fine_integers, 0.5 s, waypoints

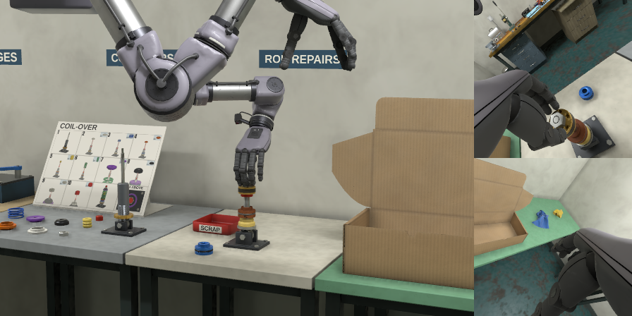R 479 -199 1262, 0 0 -100, 100 0 0, 96, tips 15 -12 123, 26 105 124, 5 106 125, -16 106 122, -40 102 103. L 415 333 955, 0 0 -100, 49 87 0, 32, tips 15 -23 125, 23 -70 125, 5 -70 125, -13 -71 122, -33 -72 110. Base. Camera 182 -1601 1286, 11 98 -14, 99 -11 0
47931,-19905,126244,-22208,-22220,3,9600,1500,-1203,12307,2592,10541,12444,500,10632,12533,-1610,10617,12175,-3972,10201,10319,41518,33322,95542,-7985,-30382,-15,3164,1483,-2334,12480,2253,-6991,12548,500,-7004,12514,-1289,-7072,12172,-3325,-7177,10965,0,0,0

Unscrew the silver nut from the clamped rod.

47938,-19896,126248,-22207,-22220,0,9600,1499,-1201,12307,2591,10539,12445,500,10631,12533,-1610,10615,12175,-3972,10200,10320,41558,33295,95175,-7981,-30382,-27,3200,1479,-2304,12484,2220,-7013,12551,500,-7084,12582,-1333,-7062,12176,-3286,-7168,10964,-9,20,1
